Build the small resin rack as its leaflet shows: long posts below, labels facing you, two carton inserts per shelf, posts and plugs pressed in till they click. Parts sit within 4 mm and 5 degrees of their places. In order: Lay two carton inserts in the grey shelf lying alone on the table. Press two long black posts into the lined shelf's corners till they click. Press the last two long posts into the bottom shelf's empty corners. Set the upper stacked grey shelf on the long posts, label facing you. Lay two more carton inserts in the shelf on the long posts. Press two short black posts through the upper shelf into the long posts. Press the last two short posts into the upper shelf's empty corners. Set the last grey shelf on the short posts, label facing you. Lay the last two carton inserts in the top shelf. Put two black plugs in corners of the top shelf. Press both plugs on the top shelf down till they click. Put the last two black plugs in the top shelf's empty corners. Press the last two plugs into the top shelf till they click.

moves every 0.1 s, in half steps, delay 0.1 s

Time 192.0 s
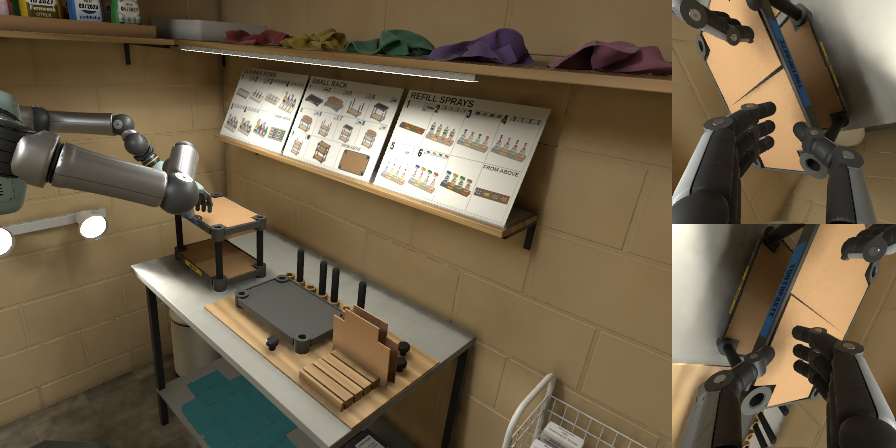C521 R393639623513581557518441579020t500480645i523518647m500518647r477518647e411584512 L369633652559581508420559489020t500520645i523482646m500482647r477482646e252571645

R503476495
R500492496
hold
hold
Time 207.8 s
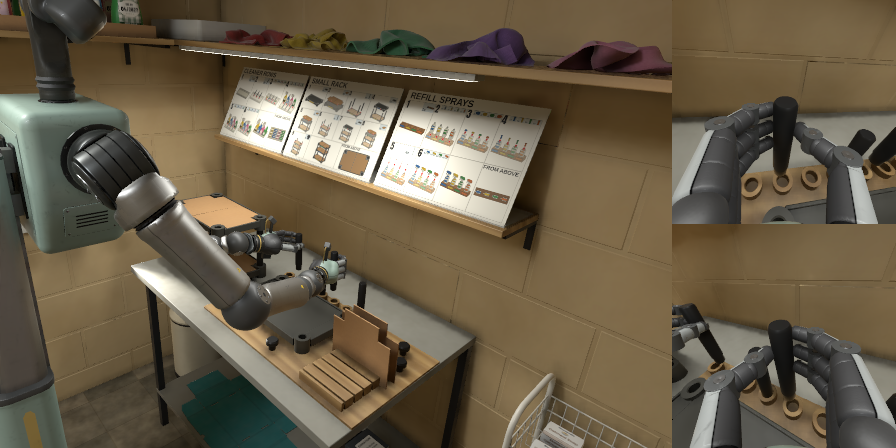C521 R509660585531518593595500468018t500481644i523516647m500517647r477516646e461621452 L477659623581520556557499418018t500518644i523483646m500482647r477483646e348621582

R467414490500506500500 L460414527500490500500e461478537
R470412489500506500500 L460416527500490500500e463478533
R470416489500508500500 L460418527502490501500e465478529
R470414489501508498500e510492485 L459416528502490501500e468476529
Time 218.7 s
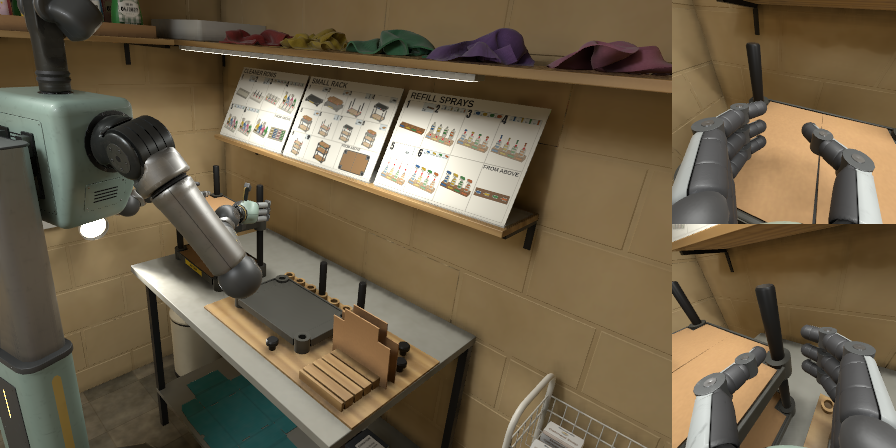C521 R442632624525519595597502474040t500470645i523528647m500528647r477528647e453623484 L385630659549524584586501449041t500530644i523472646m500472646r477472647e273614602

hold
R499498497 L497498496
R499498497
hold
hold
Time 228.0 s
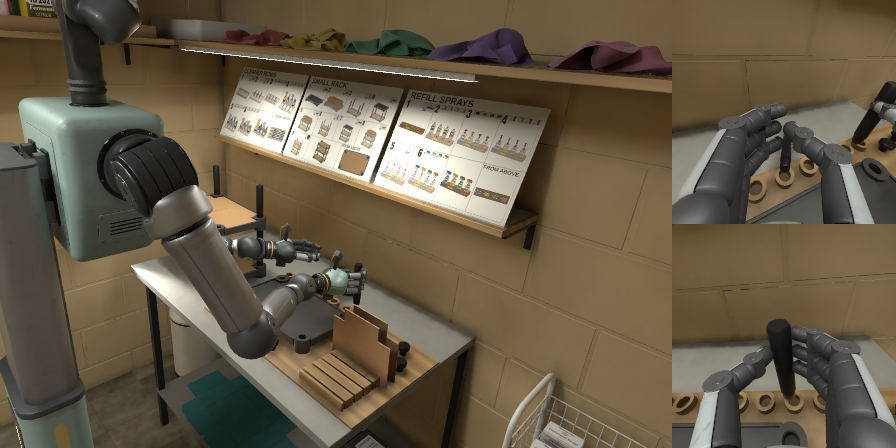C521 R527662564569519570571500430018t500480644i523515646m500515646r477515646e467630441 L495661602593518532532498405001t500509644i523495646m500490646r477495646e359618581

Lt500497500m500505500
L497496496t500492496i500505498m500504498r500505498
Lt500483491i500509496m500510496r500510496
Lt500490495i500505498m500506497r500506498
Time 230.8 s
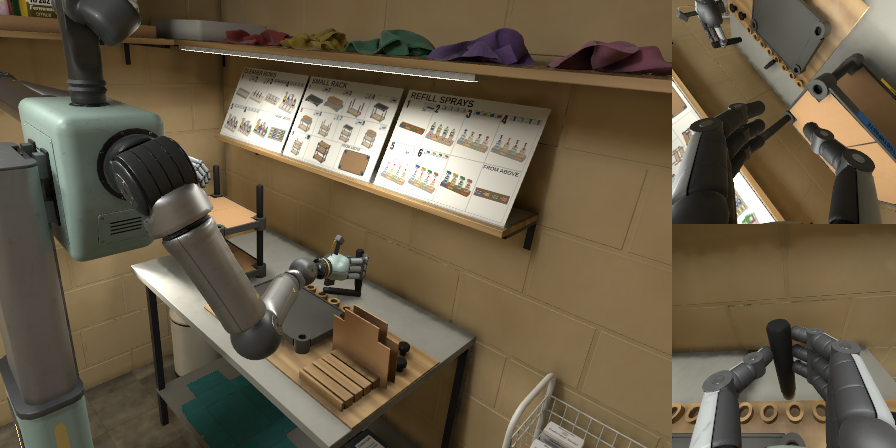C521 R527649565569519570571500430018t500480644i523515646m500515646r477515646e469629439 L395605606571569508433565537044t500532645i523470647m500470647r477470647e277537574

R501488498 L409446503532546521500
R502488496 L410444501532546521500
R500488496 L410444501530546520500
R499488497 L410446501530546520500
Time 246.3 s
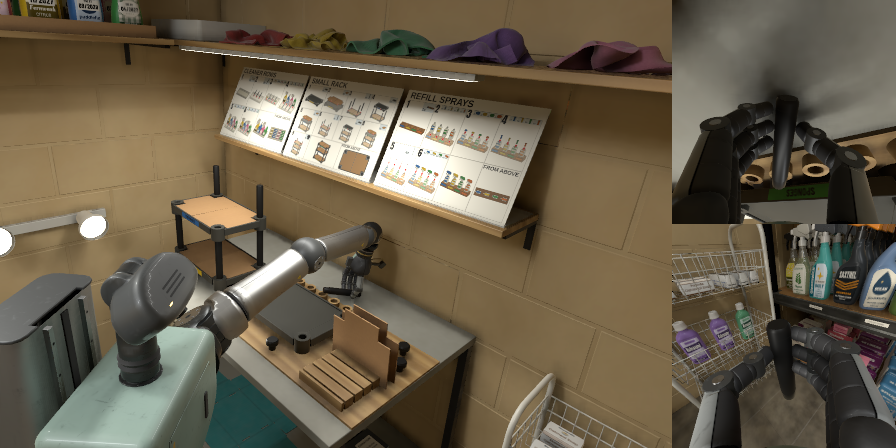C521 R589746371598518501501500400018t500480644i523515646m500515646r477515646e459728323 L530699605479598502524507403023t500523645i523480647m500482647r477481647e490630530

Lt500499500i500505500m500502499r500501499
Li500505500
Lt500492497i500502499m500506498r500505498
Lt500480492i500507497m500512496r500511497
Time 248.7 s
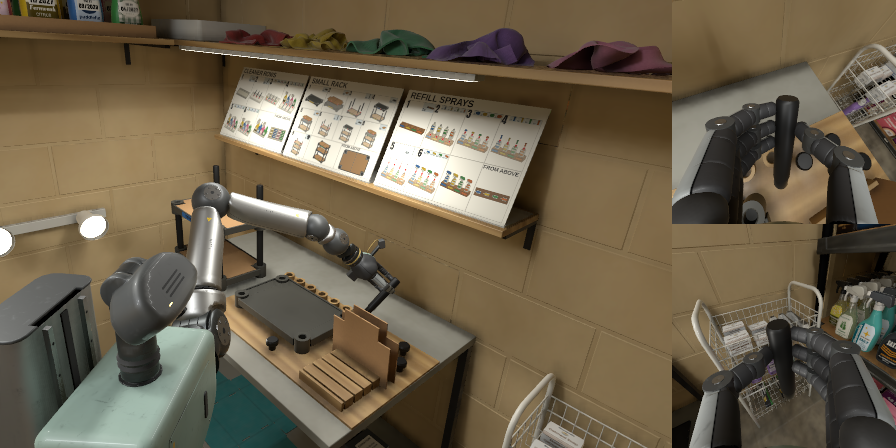C521 R597684397593521529530500405018t500480644i523514646m500515646r477515646e482715326 L551661552574565518527497404018t500520645i523484646m500484647r477484647e426595533

R492400529501490498500 L510444436513496466500e467528517
R491404531500490500500 L511446438512496468500e480514508
R492406529500490500500 L511446438514494469500
R493404528500490500500e547454562 L510444436514494467500
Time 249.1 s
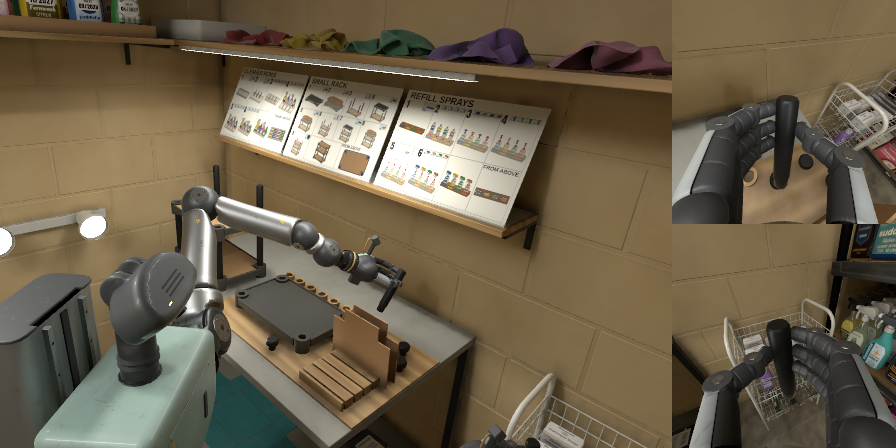C521 R595662404591519537537500407018t500480644i523514646m500515646r477515646e491708335 L553648539587541527530499405018t500520645i523484646m500484647r477484647e419598534

R491404527500490500500e546446564 L509446437513494466500e508518515
R489400530501490498500e545438570 L510444436513494466500e522524522
R492406529500490500500e540436567 L510446440512494468500
R495420524500490500500e533438555 L510454449512494472500
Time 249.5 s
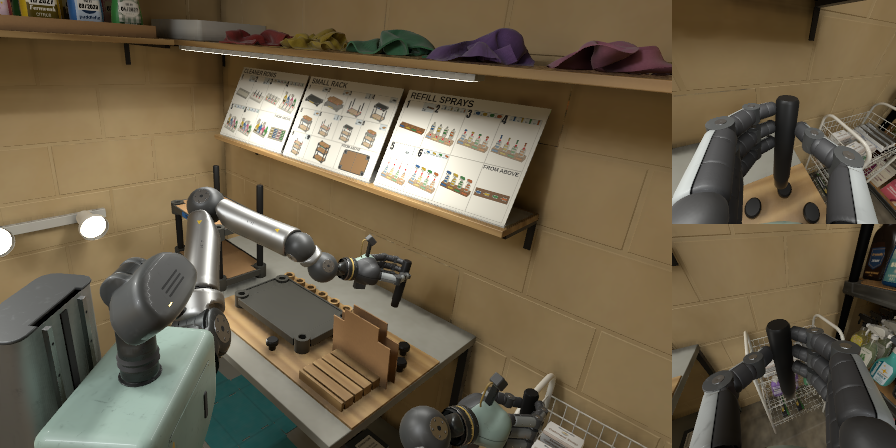C521 R592640411588518543544500410018t500480644i523514646m500515646r477515646e500698348 L554636526593516533534500406018t500520645i523484646m500484647r477484647e422599535

R495440515 L507464459509496478500
R496470507502498501500 L505482476
R500492500 L503496490
hold
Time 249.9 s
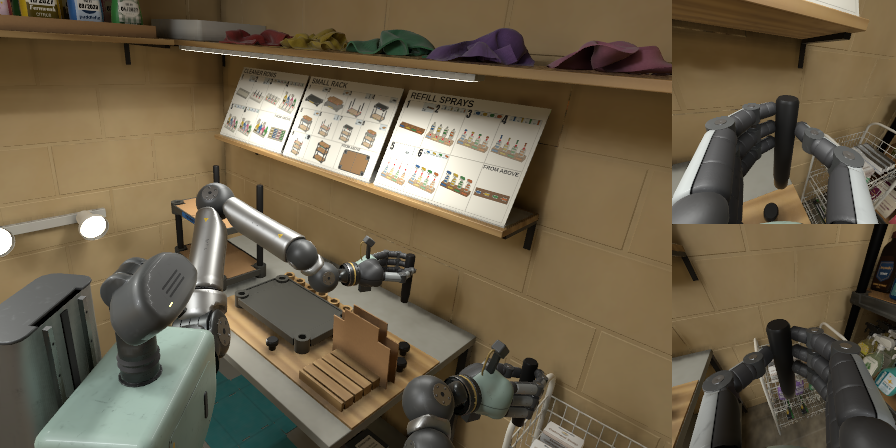C521 R591630414587518546547501412018t500480644i523514646m500515646r477515646e505688357 L555629520593502536536500407018t500520645i523484646m500484647r477484647e429595533

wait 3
R502500496 L504500496
L504498496
L504498496
hold
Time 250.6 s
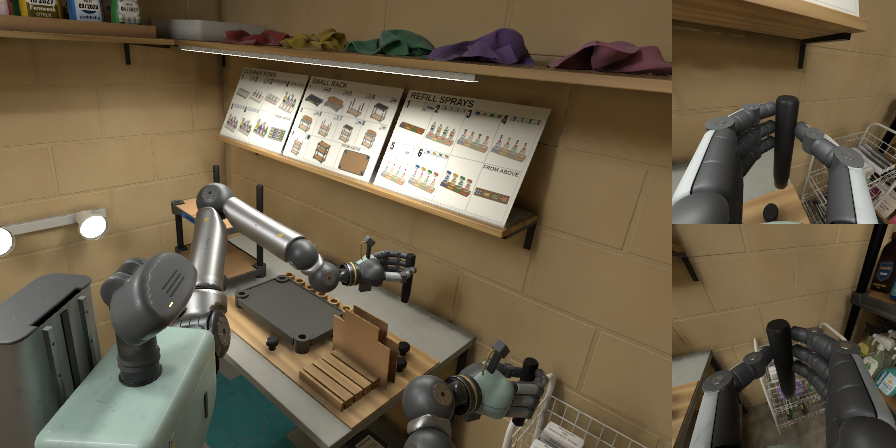C521 R591629414587518546547500412018t500480644i523514646m500515646r477515646e505688357 L556629520593502536536499407018t500520645i523484646m500484647r477484647e429595533

hold
R502500496
R502490496e501486498 L502490496e496498507
R502474496e501470498 L503472495i500516493e496482507
R502460496e501458503 L501458494e495470506
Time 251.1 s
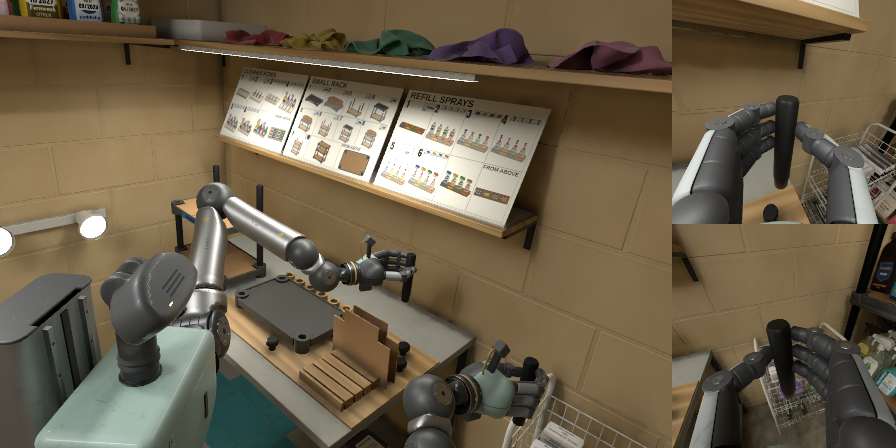C521 R592628414587518546547501412018t500480644i523514646m500515646r477515646e505687357 L556628520593502536536500407018t500520645i523484646m500484647r477484647e429594533

R502452496e503450508 L501452494e493464505
R501450498e504448506 L502448496e491462504
R501456498e501454503 L504454497e495464506
R502466496e500460500 L503462495e498468508
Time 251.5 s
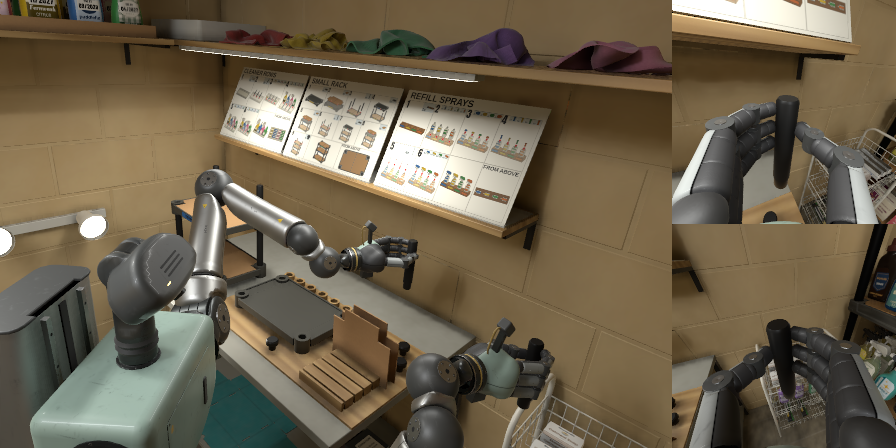C521 R591618414587518546547500412018t500480644i523514646m500515646r477515646e506676358 L556617520593502536536499407018t500520645i523484646m500484647r477484647e429585532

R502474496e498466495 L503470495e501474512
R502488496e498482495 Le498490513
hold
hold
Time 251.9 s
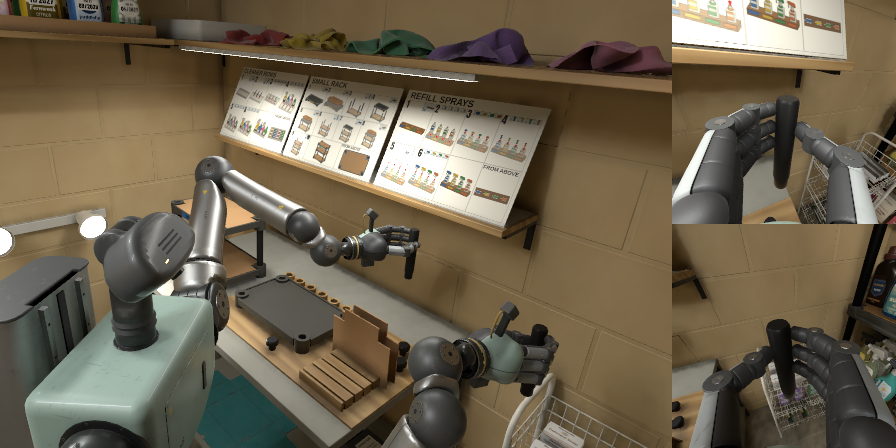C521 R591612414587518546547501412018t500480644i523514646m500515646r477515646e505670357 L556611519593502536536500407018t500520645i523484646m500484647r477484647e429577533

hold
hold
hold
B498502502
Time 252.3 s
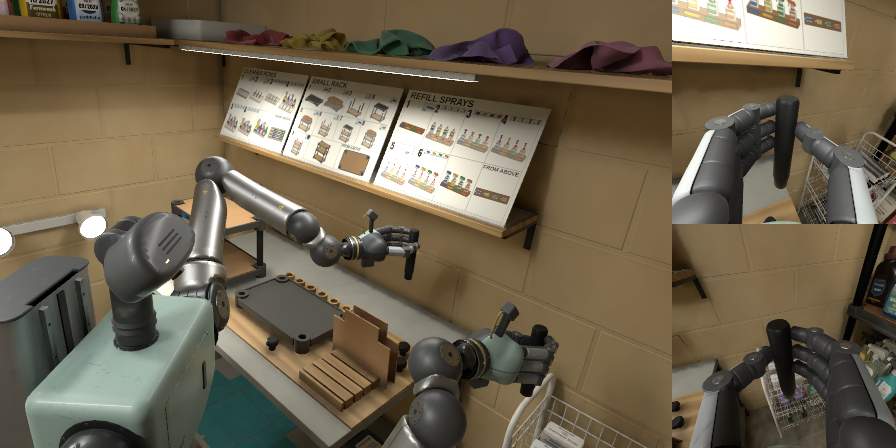C521 R591612414587518546547501412018t500480644i523514646m500515646r477515646e505670357 L556611520593502536536500407018t500520645i523484646m500484647r477484647e429578533

B493506506
B487511510
B481517515
B475522519
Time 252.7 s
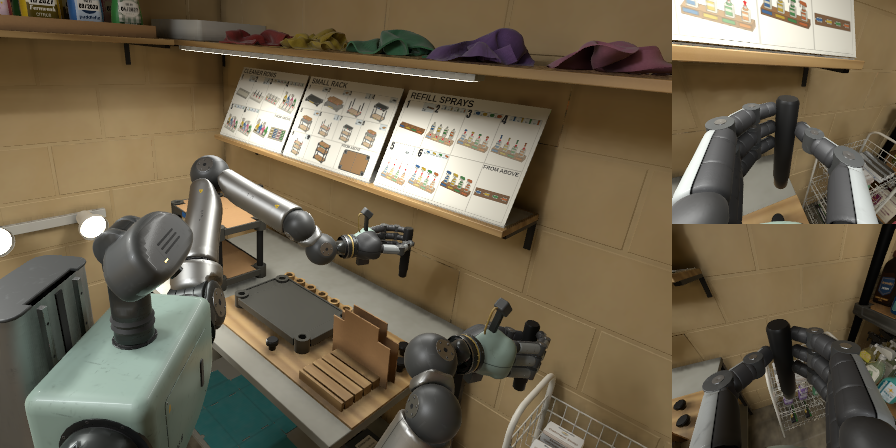C521 R590613420586519548549501413018t500480644i523514646m500515646r477515646e504670361 L551612525593502538538500407018t500520645i523484646m500484647r477484647e425578536

B469526523
B465530527
B461533530
B458535532
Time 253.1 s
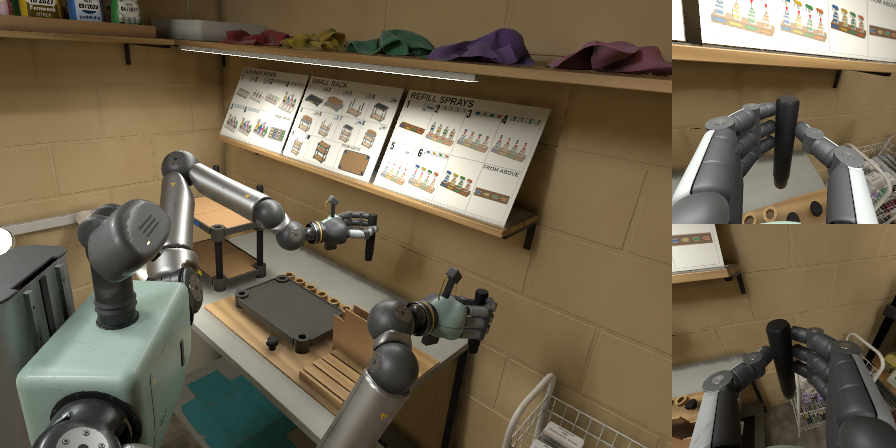C521 R574612447582518555556500417018t500480644i523514646m500515646r477515646e495670379 L528612548589502545545499411018t500520645i523484646m500484647r477484647e402579549

B454538536
B451540538
B449542540
B447544542
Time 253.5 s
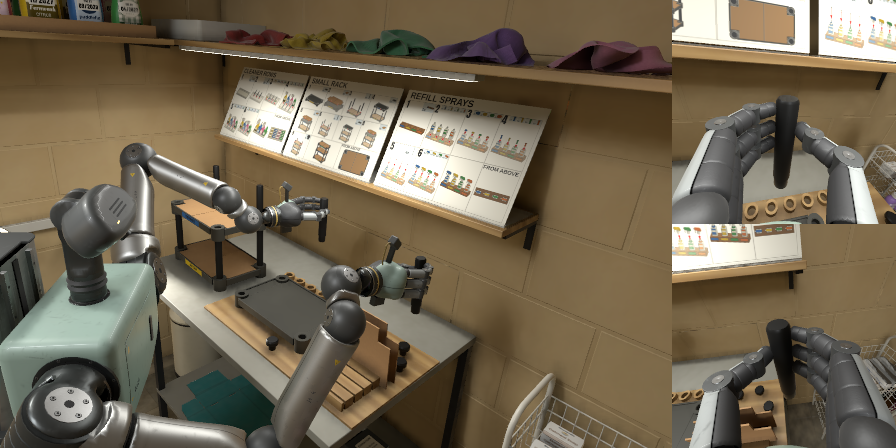C521 R549612483575519563564501424018t500480644i523514646m500515646r477515646e479670405 L492612578584502554554500416018t500520645i523484646m500484647r477484647e369579564

L496496498 B446544543
B445545543
B444546544
B447543542
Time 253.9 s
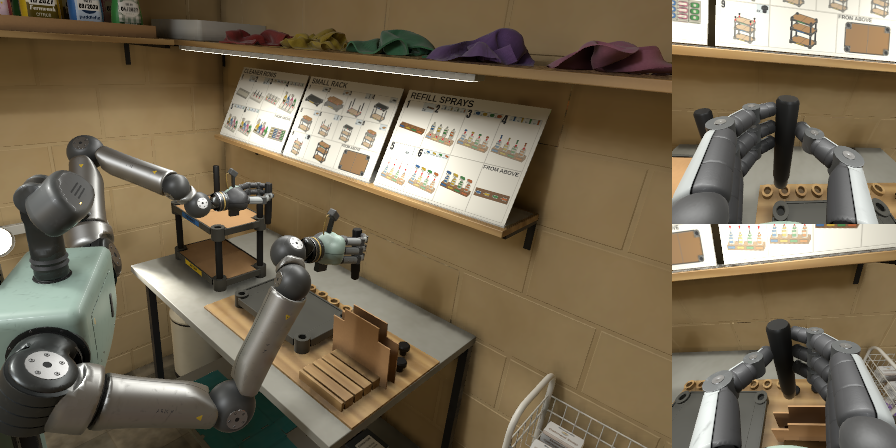C521 R515612521566519573574501433018t500480644i523514646m500515646r477515646e455670435 L446612608576502565565500424018t500520645i523484646m500484647r477484647e325579578

B446544543
B448542540
B451540538
B455537536
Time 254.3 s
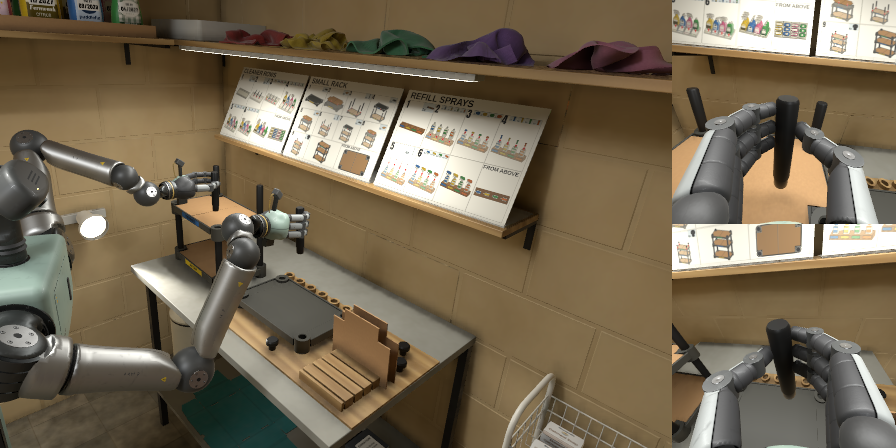C521 R477612553556519580582500442018t500480644i523514646m500515646r477515646e429670460 L398612631567502574574499433018t500520645i523484646m500484647r477484647e282579585

B458536534
B461533531
B465529528
B471524523
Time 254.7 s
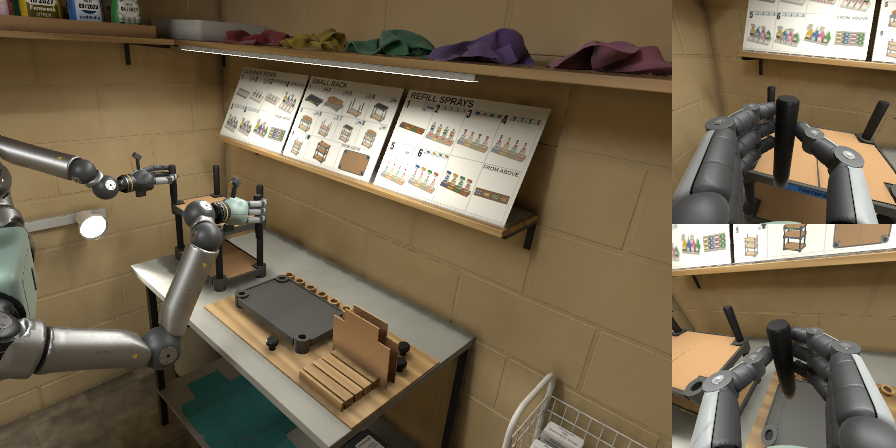C521 R446612575548519586587500451018t500480644i523514646m500515646r477515646e406670478 L359612645559502580580500441018t500520645i523484646m500484647r477484647e247579588

B476521519
B481517515
B486512511
B492506507
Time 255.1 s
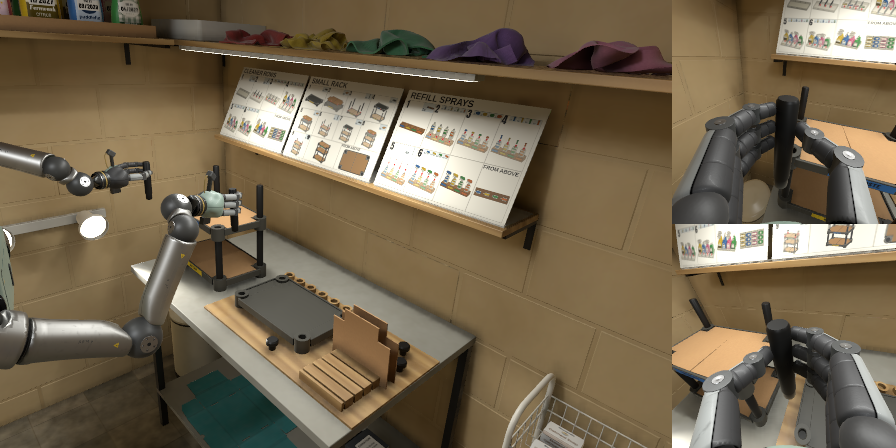C521 R427612585543519588590501456018t500480644i523514646m500515646r477515646e391670488 L337612650555502584584500445018t500520645i523484646m500484647r477484647e226579587

hold
Lr500518492
hold
hold
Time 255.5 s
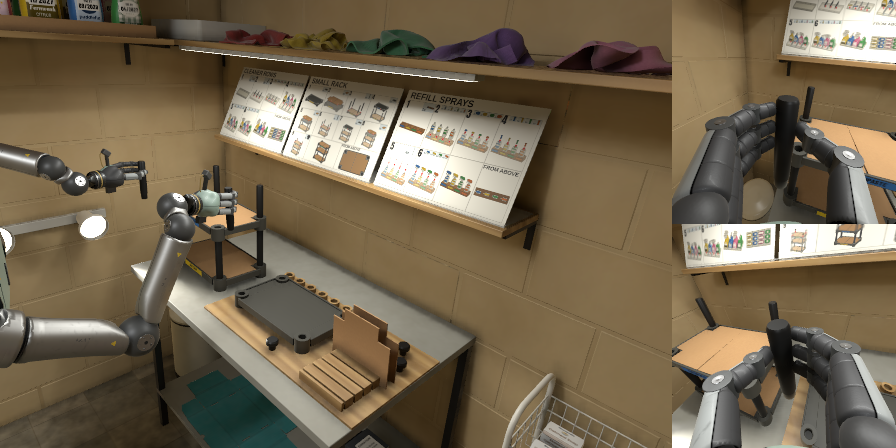C521 R425613586543519589590501457018t500480644i523514646m500515646r477515646e388670489 L334612650554502584584500446018t500520645i523484646m500484647r477485647e222579587

hold
hold
hold
hold
